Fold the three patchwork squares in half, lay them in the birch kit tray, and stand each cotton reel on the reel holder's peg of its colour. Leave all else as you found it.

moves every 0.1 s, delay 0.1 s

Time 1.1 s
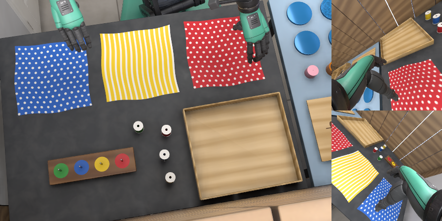C576 R439776383499600499539499408096t515488623i521606624m504606625r487607622l472604602e413663456 L564791378500600499461501592096t515512623i521394624m504394625r487393622l472396602e589773473

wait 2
Li501500500r500511501l500502501
Li502500500m501500500r500542494l502524507
Li502500500m502500500r502563467l506554496
Lr503550448l507561468
Ll505538455
Ll501511465
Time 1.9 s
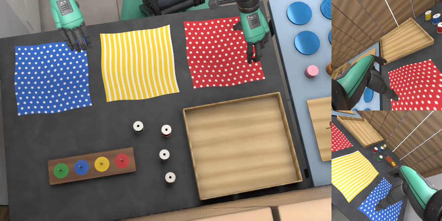C576 R439776383499600499539499408096t515488623i521606624m504606625r487607622l472604602e413663456 L564791378500600499461501592096t515512623i523394624m506394625r490460580l478459586e589773473

Ll500500486
Lr500499495l501500495
Ll501499497
Ri501500500r500489501l500498501 Lr500500498l501500498
Ri502500500m501500500r500458494l502476507 Lr500500499l500499499
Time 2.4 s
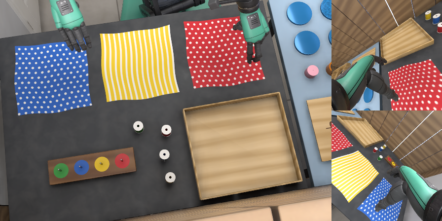C576 R439776383499600499539499408096t515488623i521606624m504606625r487606622l472604602e413663456 L564791378500600499461501592096t515512623i523394624m506394625r490459567l479462561e589773473

Ri502500500m502500500r502437467l506446496
Rm502500500r503450448l507439468
Rl505462455
Rl501489465
Rl500500486
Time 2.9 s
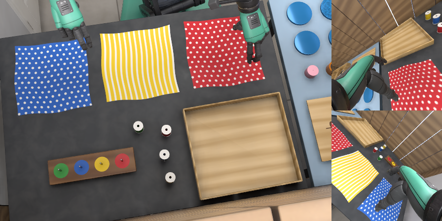C576 R439776383499600499539499408096t515488623i523606624m506606625r490540572l479537570e413663456 L564791378500600499461501592096t515512623i523394624m506394625r490460566l479461560e589773473

Rr500501495l501500495
Rl501501497
R499501499500501499500r500500498l501500498
R498502497500502498500r500500499l500501499
R496504496500503497500
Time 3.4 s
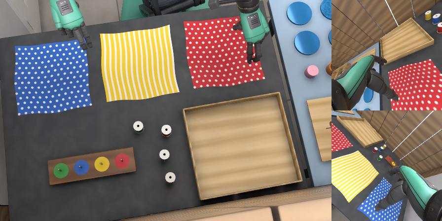C576 R439776383500600499538499408096t515488623i523606624m506606625r490540567l479538560e412664456 L564791378500600499461501592096t515512623i523394624m506394625r490460566l479461560e589773473

R496506494500504496500
R497508492500505496500
R499512491501505495500
R502515490501505494500e470539502
R507519489502505494500e470546500
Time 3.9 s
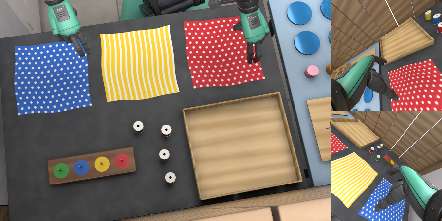C576 R438781379509600500531497405096t515488623i523606624m506606625r490540566l479539560e399679458 L564791378500600499461501592096t515512623i523394624m506394625r490460566l479461560e589773473

R515521487503504493500e473551494
R522523486503502494500e479552488
R530523485503500495500e486553481
R537522483503498496500e494552474
R544518482503497498500e501549469
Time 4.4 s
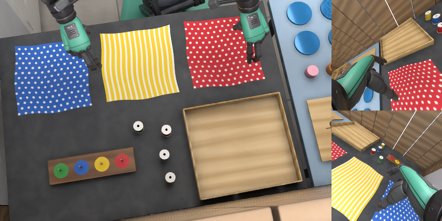C576 R450793372520598505527500404096t515488623i523606624m506606625r490540566l479539560e389707449 L564791378500600499461501592096t515512623i523394624m506394625r490460566l479461560e589773474

R549515483502495500500e508544464
R552510483501494501500
R553505483500493503500
R553499484498492505500e525523460
R550494486496492506500e528513462
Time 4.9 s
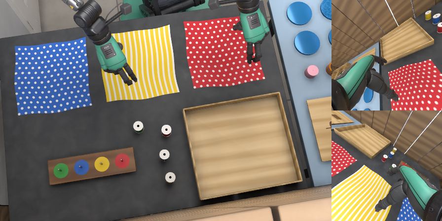C576 R477799363518598511537504407096t515488623i523606624m506606625r490540566l479539560e398726429 L564791378500600499461501592096t515512623i523394624m506394625r490460566l479461560e589773473

R547490486495493507500e529506464
R541490488495494507500e530504468
R534489489495495506500e526502475
R528488492495496506500e522498480
R521490494496497505500e519496484
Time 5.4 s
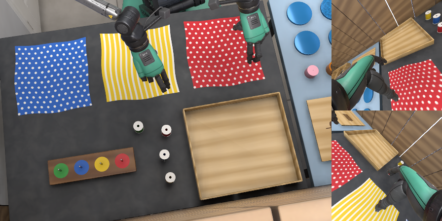C576 R499795356504600504547502412096t515488623i523606624m506606625r490540566l479539560e412728414 L564791378500600499461501592096t515512623i523394624m506394625r490460566l479461560e589773473

R514492496496498503500e513497490
R507495498
R503498499
R500499499500500500500
R500500500
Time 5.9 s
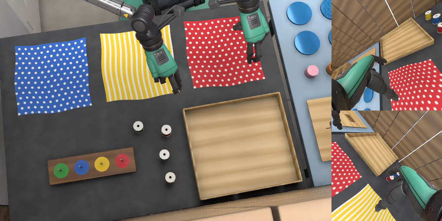C576 R504792354500600500549500413096t515488623i523606624m506606625r490540566l479539560e416727411 L564791378500600499461501592096t515512623i523394624m506394625r490460566l479461560e589773474

hold
R500499501 L500498501
R499492503 L499492503
R497483506 L498483505
R495468510 L496468510
R494456514 L494456514
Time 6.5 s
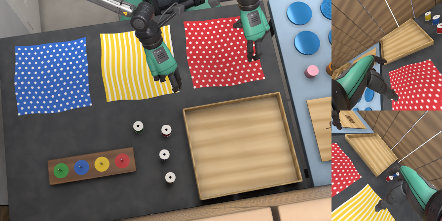C576 R503787356500600500549500413096t515488623i523606624m506606625r490540566l479539560e413725412 L564786380500600499461501592096t515512623i523394624m506394625r490460566l479461560e590772472

R493450516 L492451516e507484486
R493453515 L493453515e511479484
R495464511 L496465512e508483487
R498476507500499501500 L497478507
R499488503 L499490503
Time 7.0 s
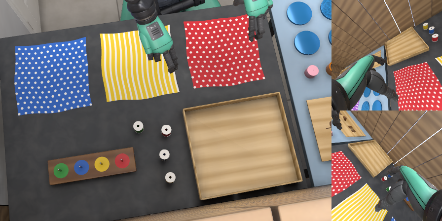C576 R500765363500600500549500413096t515488623i523606624m506606625r490540566l479539560e408720416 L560764387500600499461501592096t515512623i523394624m506394625r490460566l479461560e593765466

hold
hold
hold
B499499496
B495495485
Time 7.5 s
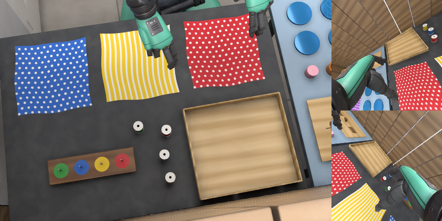C576 R499763363500600500549500413096t515488623i523606624m506606625r490540566l479539560e408720417 L560763387500600499461501592096t515512623i523394624m506394625r490460566l479461560e592764465

B490489470
B484484456
B480480443
B477478434
B475477430
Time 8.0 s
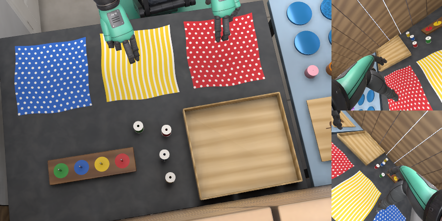C576 R464763371500600500533500406096t515488623i523606624m506606625r490540566l479539560e384720440 L528763385500600499478501598096t515512623i523394624m506394625r490460566l479461560e574764456

B475477429
B476477432
B479480439
B483483450
B488487462
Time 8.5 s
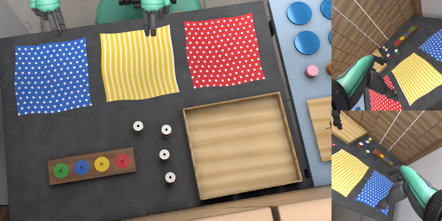C576 R420763393500600500510500400096t515488623i523606624m506606625r490540566l479539560e359720478 L486762391500600499501501600096t515512623i523394624m506394625r490460566l479461560e548764448

B493492478
hold
hold
hold
hold
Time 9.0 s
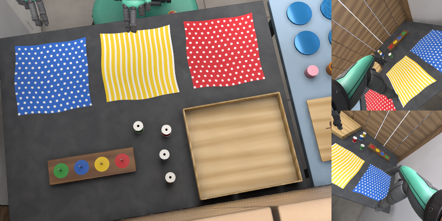C576 R415763396500600500506500400096t515488623i523606624m506606625r490540566l479539560e356720485 L480763392500600499505501600096t515512623i523394624m506394625r490460566l479461560e543764448

hold
hold
R500503500e500506499 L500503500e498505501
R501509499e500517499 L501509499e495513501
R501517499e500527498 L501516499e493522501
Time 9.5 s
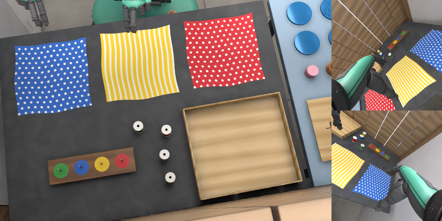C576 R415765396500600500506500400096t515488623i523606624m506606625r490540566l479539560e356723484 L480764392500600499505501600096t515512623i523394624m506394625r490460566l479461560e542767448

R500522500e499532498 L500522500e493528501
R500526500e499533498 L499527500e494531501
R499527500501500500500e499532497 L499527500501500500500e495531501
R500523500e499529497 L500523500e495528499
R501520500e499527498 L500520500e495526498
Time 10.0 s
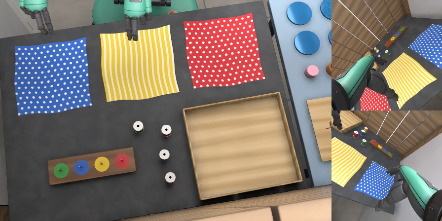C576 R415778396500600501506501400096t515488623i523606624m506606625r490540566l479539560e356740483 L480778392499600500505500600096t515512623i523394624m506394625r490460566l479461560e540783449

R500519500e499527498 L500520500e496526498
R500518500e499526498 L500518500e496525497
R500519500e499525498 L500518500e496525496
R500521500e498525498 L500520500e495526497
R500520500e498526498 L501520500e497525495
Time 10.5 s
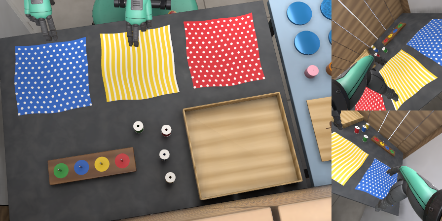C576 R415790396500600501506501400096t515488623i523606624m506606625r490540566l479539560e355754482 L480789392499600500505500600096t515512623i523394624m506394625r490460566l479461560e537797447

R500519500e498527498 L500519500e505520490
R500519501e498527498 L500518500e514513484
R500517500e498526498 L501518500e519508481
R500513500499500500500e499526497 L501514501e517507480
R500507501e499522497 L500507501499500500500e510505484
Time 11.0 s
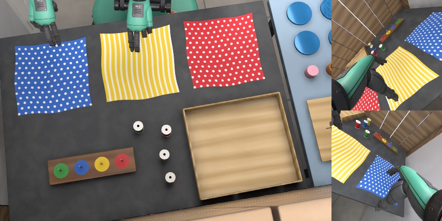C576 R415799396500600500506500400096t515488623i523606624m506606625r490540566l479539560e354768480 L480799392500600500505500600096t515512623i523394624m506394625r490460566l479461560e544804439

Re500512498 L500501501e504501491
Le502498498
R501499501 L500499501
hold
hold
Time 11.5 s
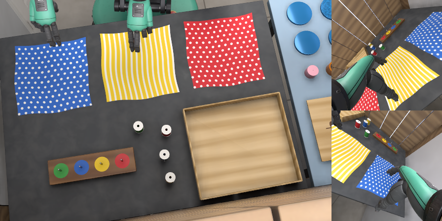C576 R415799397500600500506500400096t515488623i523606624m506606625r490540566l479539560e354771480 L480799392500600499505501600096t515512623i523394624m506394625r490460566l479461560e545804437

R495502495t500504501i500493501m500496500 L494502497t500496501i500507501m500504500
R490503490500499500500t500509501i500488501m500491500 L486502493t500491501i500513501m500509500
R482504482500497500500t500511501i500486501m500488500 L474504487500499500500t500489501i501514501m500512500e488485488
R474505474500496500500t500513500i501488500m500488500 L463506483500498500500t500487500i501511500m500512500e488473480
R470506469499496499500t500512500i501496500m500488500 L457506479499498500500t500488500i500504500m500512500e484466478
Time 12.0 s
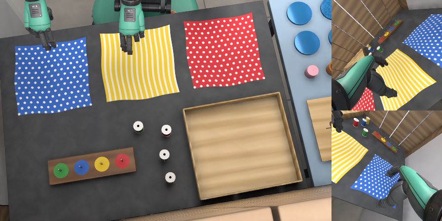C576 R407801389500600500510500400077t515500624i523590626m506594625r490540566l479539560e355771479 L469801387500600499504501600077t515500624i524410626m506406625r490460566l479461560e540798432

R469507468499496499500t500505500i500496500m500495500 L455506477499498500500t500495500i500504500m500505500e478464481
R468506467499496500500t500504500m500495500 L455506477500498501500t500496500i500503500m500505500e473465485
R468507467499496500500t500509500i499495500r500500499l500500499 L455507478500498501500t500491500i500504500r500500499l500500499e465473491
R469510468499496500500t500502500i500499500m500498500 L454509478499498501500t500498500i500501500r500501500e460477496
R469513468499496500500t500508500i500496500m500495500 L454512478499498501500e460473499
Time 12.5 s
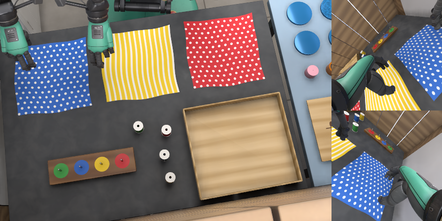C576 R390805371501600500518499402059t515511624i523584626m506586625r490540566l479539559e357775473 L445805375500600500500500600059t515489624i524415626m506415625r490460566l479461559e523781425

R472519472499496500500t500497500i500501500m501500500 L460519481e465473501
R478523477499497501500i500501500m500501500r500500501 L468523484499499501500e470478503
R487520486499498501500m500502500 L481520490499499501500r500499500e480487503
R494513493 L491513495e490495502
R498506498 L497506499
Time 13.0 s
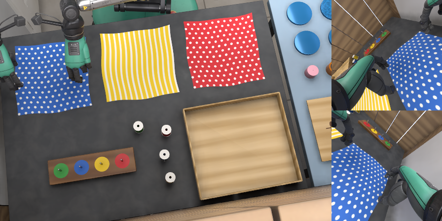C576 R380814361501600499523499403061t515509624i523585626m506585625r490540566l479539559e361779467 L430814367500600499498501600062t515492624i524415626m506415625r490460566l479461559e509771426

hold
hold
hold
R499503504 L499504503
R498508507 L498508506499500500500e500499499
R498515509 L498514507e500499499
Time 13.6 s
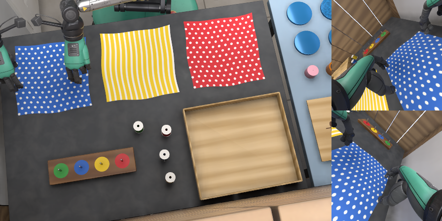C576 R380816362500600499523499403062t515509624i523585626m506585625r490540566l479539559e361779469 L430816368500600499498501600062t515492624i524415626m506415625r490460566l479461559e509772426

R498520508 L498520506e500503501
R498523505 L498523504e498508502
R500522502 L499522502
R501517500 L500517501
R500510500 L501511500
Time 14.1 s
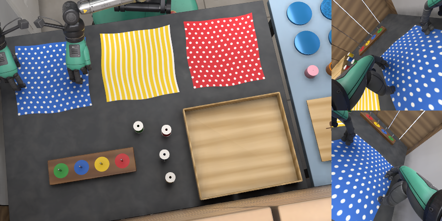C576 R379827365500600499523499403062t515509624i523585626m506585625r490540566l479539559e360782471 L429827370500600498498502600062t515492624i524415626m506415625r490460566l479461559e509775427

R500504500
L501504500
R500502500t500499500
Lt499500500
Rt500503500i500498500m500497500 Lt499496500i500502500m500503500
